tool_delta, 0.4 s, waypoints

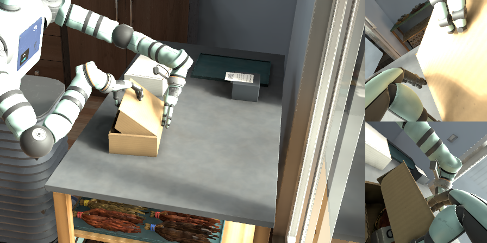R -145 844 1521, 26 95 16, 81 -31 49, 64, tips 13 0 105, 18 77 105, 4 76 105. L -23 914 1548, -21 98 1, -2 -2 100, 81, tips 11 12 103, 18 -86 105, 3 -90 106. Base. Camera 982, 2 51 86, 100 -4 0

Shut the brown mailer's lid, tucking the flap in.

R504484521486500500483t500508500i499493500m500497500 L500500500500500500500t505498501i500496499m500500500
